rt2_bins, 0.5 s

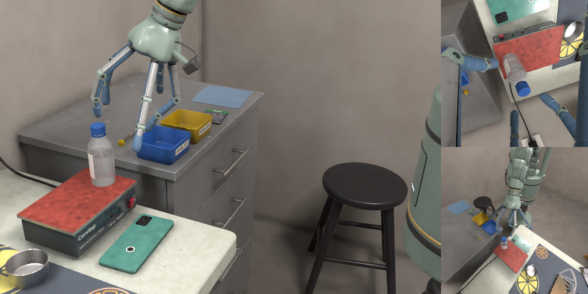R 669 269 218, 40 17 -90, 83 35 44, 88, tips 0 -50 192, 136 -44 167, 30 41 192, -30 41 192, -137 -45 167. Camera 148 977 580, 37 -82 -45, -91 -42 1

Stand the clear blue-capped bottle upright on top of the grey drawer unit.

0 160 141 72 128 128 128 145 128 132 128 127 129 129 126 125 128 130 125 128 129 129 128
